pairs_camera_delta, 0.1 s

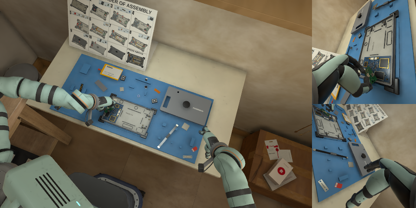R 189 155 883, -3 37 93, -15 -92 36, 81, tips 13 -10 103, 18 89 104, 3 90 105. L -222 17 1016, -16 32 93, -86 42 -29, 4, tips 15 -28 90, 15 -52 92, 5 -37 62. Base. Camera 996, 3 -36 -93

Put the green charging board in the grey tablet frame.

R: position x=+0 y=+0 z=+0 thumb thumb_x=+0 thumb_y=+0 thumb_z=+0 index index_x=+0 index_y=+0 index_z=+0 | L: position x=+1 y=+1 z=+1 rotation rx=-0.1 ry=+0.0 rz=+0.0 grip=-1 thumb thumb_x=+0 thumb_y=+0 thumb_z=+0 index index_x=-1 index_y=+0 index_z=+0 middle middle_x=+0 middle_y=+0 middle_z=+0
